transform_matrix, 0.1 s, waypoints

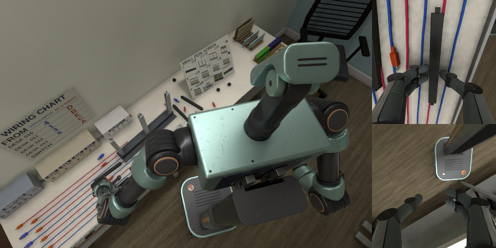R 129 -256 134, -5 4 -100, 2 100 4, 45, tips 0 -31 145, 12 30 146, -12 30 146. L 151 578 18, 4 2 -100, -83 -56 -4, 21, tips 0 19 145, 12 -18 147, -12 -19 147. Base. Camera -119 221 1271, 43 -10 -90, -23 -97 0
right matrix: -0.999 0.019 -0.050 0.129 0.017 0.999 0.041 -0.256 0.051 0.040 -0.998 0.134; gripper: 0.045; thumb: 0.000 -0.031 0.145; index: 0.012 0.030 0.146; middle: -0.012 0.030 0.146
left matrix: 0.562 -0.826 0.036 0.151 -0.827 -0.562 0.024 0.578 0.001 -0.043 -0.999 0.018; gripper: 0.021; thumb: 0.000 0.019 0.145; index: 0.012 -0.018 0.147; middle: -0.012 -0.019 0.147
base: 0.000 0.000 0.000

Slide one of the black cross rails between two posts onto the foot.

right matrix: -0.998 0.019 -0.052 0.130 0.017 0.999 0.041 -0.256 0.052 0.040 -0.998 0.134; thumb: 0.000 -0.032 0.145; index: 0.012 0.031 0.146; middle: -0.012 0.031 0.146
left matrix: 0.562 -0.826 0.038 0.152 -0.827 -0.562 0.024 0.578 0.001 -0.045 -0.999 0.017; gripper: 0.002; thumb: 0.000 0.014 0.145; index: 0.012 -0.013 0.147; middle: -0.012 -0.013 0.147
